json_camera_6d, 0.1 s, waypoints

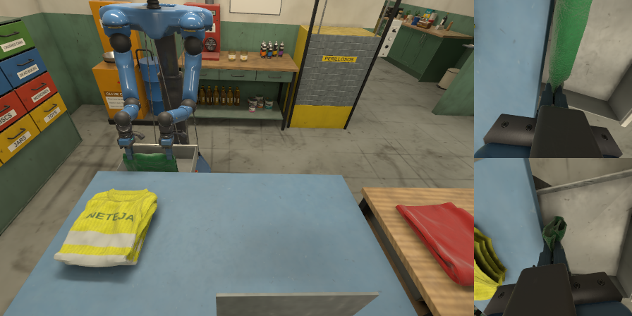R -594 -6 1237, -4 88 48, -5 -48 88, 9. L -380 -6 1253, -4 88 48, -5 -48 88, 7. Base. Camera 1690, 5 -76 -65
{"right": {"position": [-0.594, -0.006, 1.237], "rotation": [-0.998, -0.010, -0.066, -0.053, -0.480, 0.876], "gripper": 0.009}, "left": {"position": [-0.380, -0.006, 1.253], "rotation": [-0.998, -0.009, -0.064, -0.052, -0.481, 0.875], "gripper": 0.007}, "base": [0.000, 0.000, 0.000]}

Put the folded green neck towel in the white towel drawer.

{"right": {"position": [-0.595, 0.024, 1.261], "rotation": [-0.998, -0.009, -0.065, -0.052, -0.495, 0.867], "gripper": 0.005}, "left": {"position": [-0.382, 0.025, 1.277], "rotation": [-0.998, -0.008, -0.062, -0.051, -0.495, 0.867], "gripper": 0.004}, "base": [0.000, 0.001, 0.000]}
